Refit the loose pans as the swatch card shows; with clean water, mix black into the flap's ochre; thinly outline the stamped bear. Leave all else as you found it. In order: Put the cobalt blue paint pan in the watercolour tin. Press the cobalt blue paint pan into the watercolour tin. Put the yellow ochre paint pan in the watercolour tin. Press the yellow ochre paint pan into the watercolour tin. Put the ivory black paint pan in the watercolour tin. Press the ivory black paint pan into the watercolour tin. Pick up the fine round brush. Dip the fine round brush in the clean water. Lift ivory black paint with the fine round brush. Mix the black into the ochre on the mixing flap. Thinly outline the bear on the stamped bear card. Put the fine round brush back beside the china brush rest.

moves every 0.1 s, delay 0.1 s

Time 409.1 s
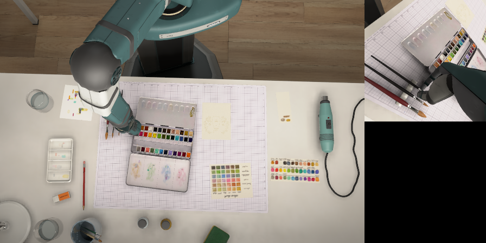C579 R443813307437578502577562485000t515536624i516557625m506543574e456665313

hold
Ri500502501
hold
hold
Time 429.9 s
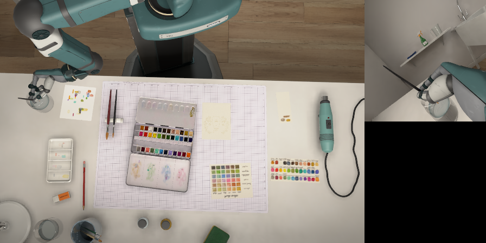C579 R372789329449518416415502552000t515535625i516553626m506544573e411692354

R499466502
R499470502
R500477502500500500500
R500487501
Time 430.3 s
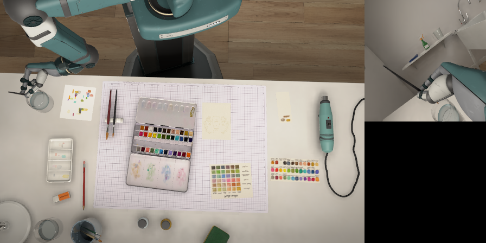C579 R371774330448519416415502553000t515535625i516553626m506544573e412678355

hold
hold
hold
R509501498502499500500
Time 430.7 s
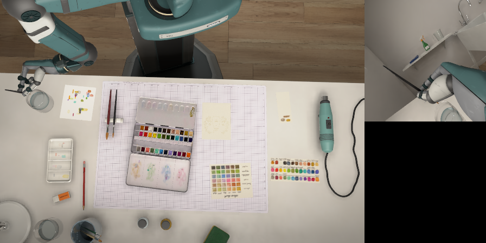C579 R371770331448519416415502553000t515535625i516553626m506544573e413675356

R519502495504497500500
R531503491507495499500
R540504488509492498500
R546504486510491498500
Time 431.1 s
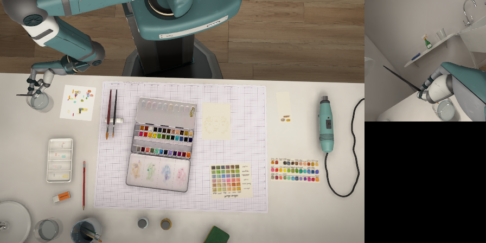C579 R381771328454526415412499548000t515535625i516553626m506544573e414675353

R548505486511489498500
R550505485511488498500
R550505484511487499500
R549505484511486499500
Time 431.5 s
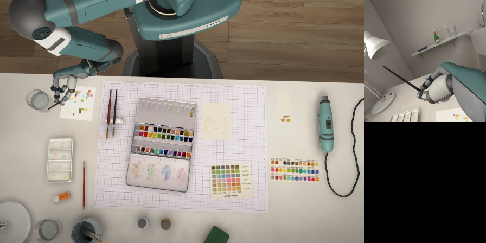C579 R402774323468541415406495533000t515535625i516553626m506544573e419674345

R549505484511486499500
R548505485510485500500
R545505484510484500500
R539505479509484501500
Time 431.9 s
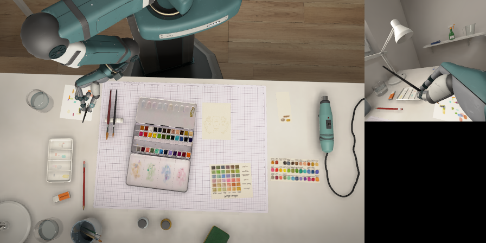C579 R424777317486555418401491511000t515535625i516553626m506544573e426675333

R533505474509484501500
R531504472509484501500
R532503473508484501500
R534504476508484502500
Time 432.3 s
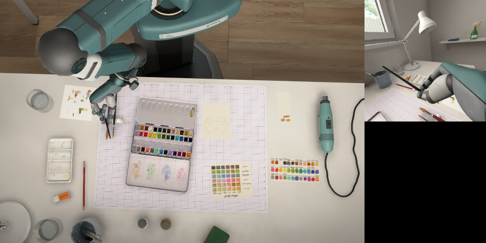C579 R439779307504566425402490485000t515535625i516553626m506544573e438671323

R536504478508483502500
R537504479508483502500
R538503482507483503500
R540503485507483503500
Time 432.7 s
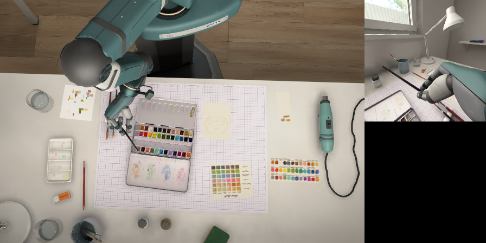C579 R454781298519575436409489460000t515535625i516553626m506544573e451666315

R541504487507483503500
R542505490506483503500
R542506494506483503500
R539508500505485503500
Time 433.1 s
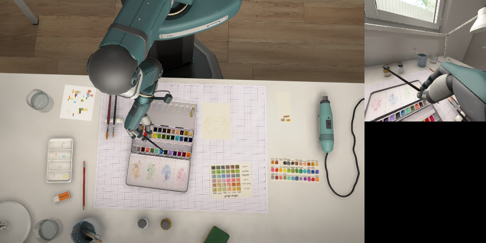C579 R472784294529582450422490438000t515535625i516553626m506544573e466663310

R535511505504487503500
R528514510504489502500
R521518513503492501500
R513523509501496501500
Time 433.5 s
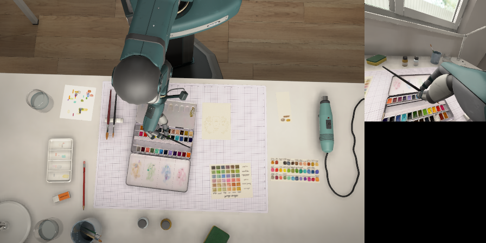C579 R485789297534586462435491424000t515535625i516553626m506544573e477666306

R506527503500498500500
R502526500
R500521500
R500512500
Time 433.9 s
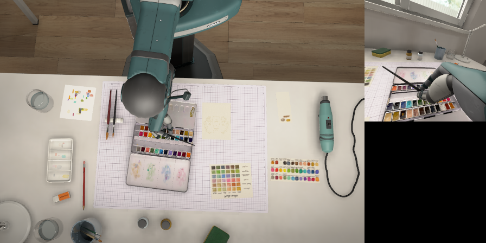C579 R488800299535586463438492422000t515535625i516553626m506544573e480679302

hold
hold
hold
R500502504
R500504506
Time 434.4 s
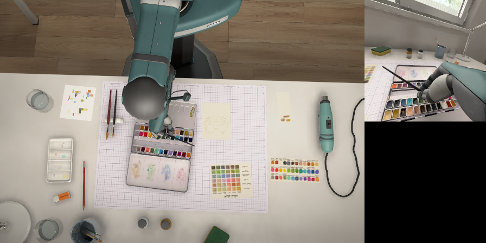C579 R488802299535586463438492422000t515535625i516553626m506544573e480683301

R501504506
R501504503
R500503496
R499501491
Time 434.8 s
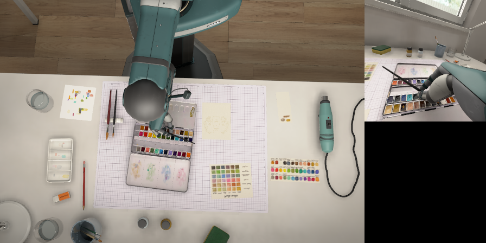C579 R488804301535586463438492422000t515535625i516553626m506544573e480686301

R500499498
R501499506
R500500502
R499500494
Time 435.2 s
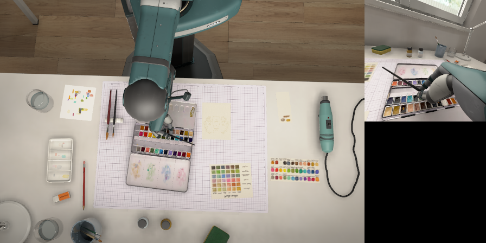C579 R488804300535586463438492422000t515535625i516553626m506544573e480685301

R500500498
R501500506
R500500502
R499500494
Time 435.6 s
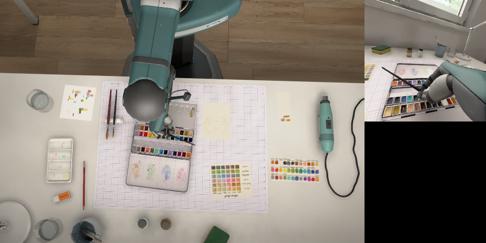C579 R488804300535586463438492422000t515535625i516553626m506544573e480686301

R500500498
R501500506
R500500502
R499500494
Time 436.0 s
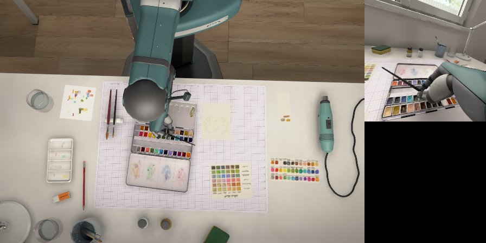C579 R488804300535586463438492422000t515535625i516553626m506544573e480686301

R500500498
R501500506
R500500502
R499500494
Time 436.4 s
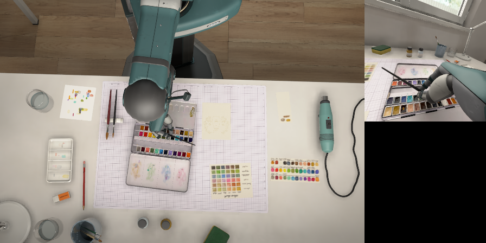C579 R488804300535586463438492422000t515535625i516553626m506544573e480686301

R500500498
R501499506
R500499502
R499500494
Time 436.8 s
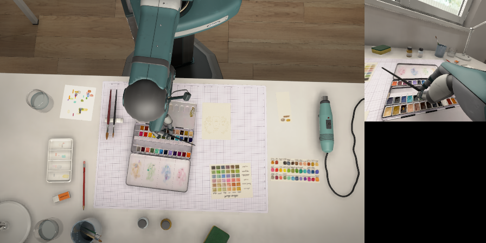C579 R488804300535586463438492422000t515535625i516553626m506544573e480686301

R500501498
R501500506
R500500502
R499500494
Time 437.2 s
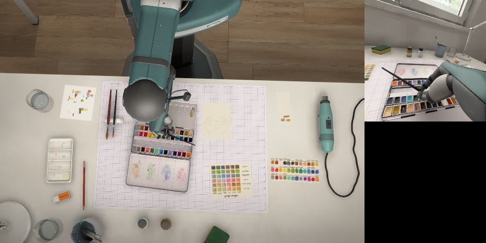C579 R488804300535586463438492422000t515535625i516553626m506544573e480686301

R500500498
R501500506
R500500502
R499500494
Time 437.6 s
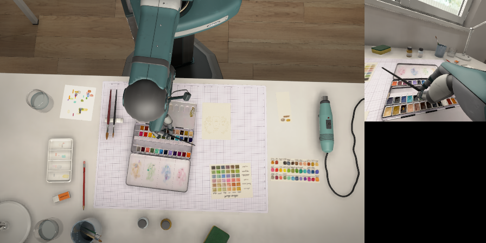C579 R488804300535586463438492422000t515535625i516553626m506544573e480686301

R500500498
R501499506
R500499502
R499500494
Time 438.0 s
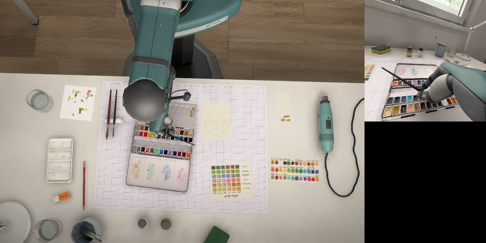C579 R488804300535586463438492422000t515535625i516553626m506544573e480685301

R500501498
R501500506
R500500502
R499500494
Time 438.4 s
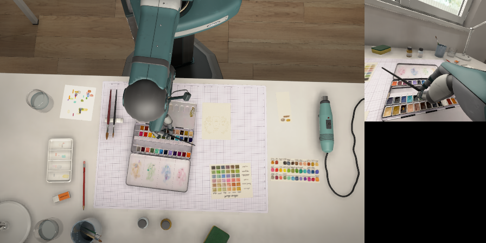C579 R488804300535586463438492422000t515535625i516553626m506544573e480686301

R500500499
R501500506
R500500502
R499500494
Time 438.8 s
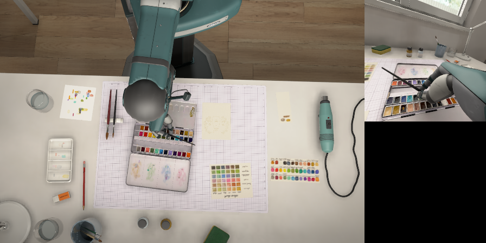C579 R488804300535586463438492422000t515535625i516553626m506544573e480686301

R500500498
R501499506
R500499502
R499500494
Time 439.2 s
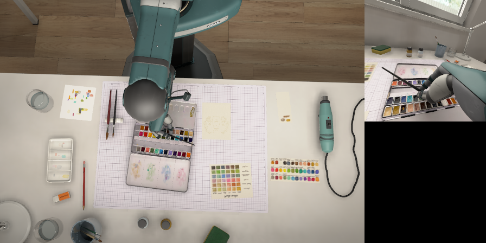C579 R488804300535586463438492422000t515535625i516553626m506544573e480686301

R500501498
R501500506
R500500502
R499500494
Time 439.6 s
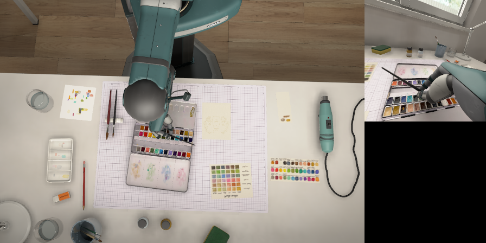C579 R488804300535586463438492422000t515535625i516553626m506544573e480686301

R500500498
R501500506
R500500502
R499500494
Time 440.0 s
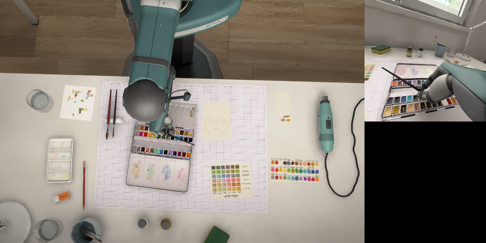C579 R488804300535586463438492422000t515535625i516553626m506544573e480686301

R500500498
R501499506
R500499502
R499500494
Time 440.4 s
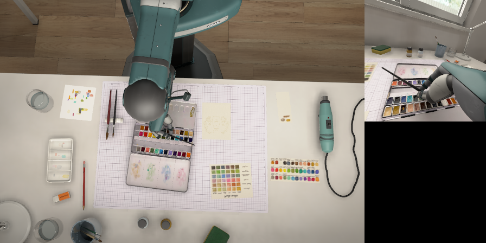C579 R488804300535586463438492422000t515535625i516553626m506544573e480686301

R499498496
R500495502
R500496503
hold
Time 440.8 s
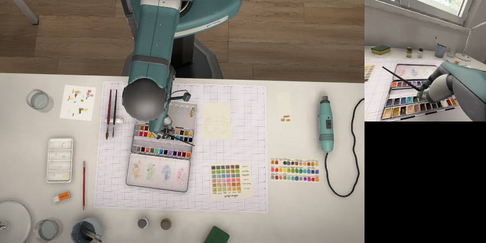C579 R488803299535586463438492422000t515535625i516553626m506544573e480684301

hold
R501493501501500500500
R505487502502499499500
R516490505505498496500
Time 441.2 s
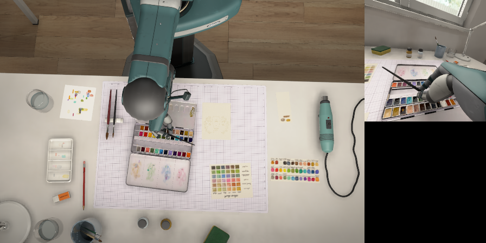C579 R488802300535586463438492422000t515535625i516553626m506544573e480682302

R527496508509497493500
R535500510511495492500
R540501512513494492500
R543501513515494493500
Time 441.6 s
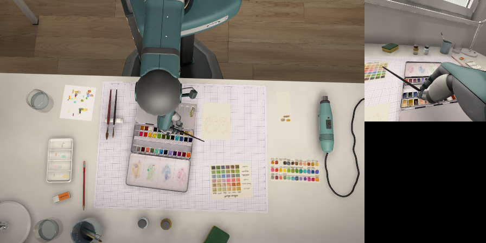C579 R498799303544586475441506419000t515535625i516553626m506544573e490674303

R543501513515494494500
R538502511513495496500
R531504508510496497500
R519509505506498499500
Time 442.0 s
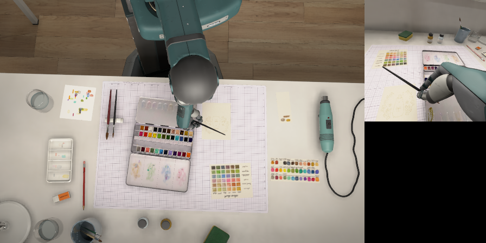C579 R516800310552585497449528419000t515535625i516553626m506544573e507666307

R508512503503499500500
R503509501
R501503500
R500500500500500500500
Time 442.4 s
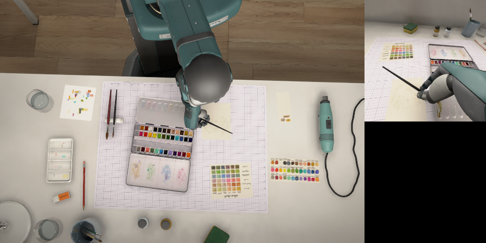C579 R521804311553585503451533419000t515535625i516553626m506544573e512668308

hold
R500499500
R500495500
R500491500
R499493499500502499500
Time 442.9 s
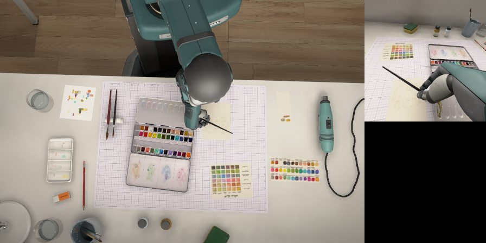C579 R521803311553585503451533419000t515535625i516553626m506544573e512667308

R498498498500503499500
R499505499500502499500
R500510500
R500507500
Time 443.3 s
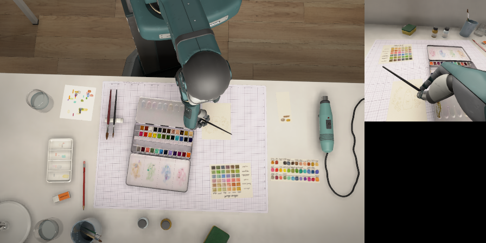C579 R521802311554584501449534421000t515535625i516553626m506544573e512666308

hold
hold
R500502500
R500504499
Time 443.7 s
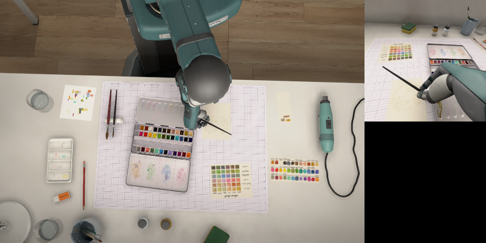C579 R521804311554584501449534421000t515535625i516553626m506544573e512668307

R500503499
R501503500
R503502504500499500500
R504502507500498500500
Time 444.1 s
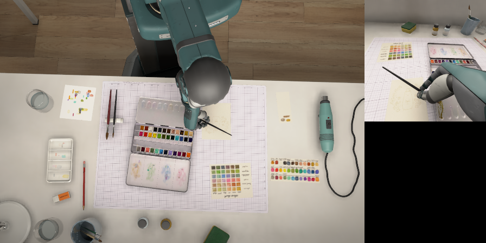C579 R521806311554584501449534421000t515535625i516553626m506544573e512670307

R502502509
R499501508
R497500501500501500500
R496499494500502500500
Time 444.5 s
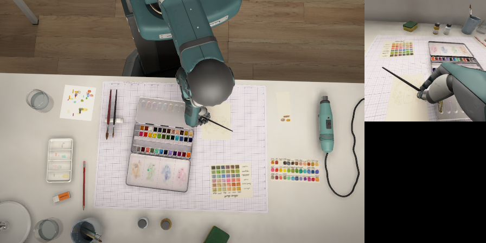C579 R521806314554584502451534420000t515535625i516553626m506544573e514672307

R497498491
R500498491
R503500498500499500500
R504501506500498500500
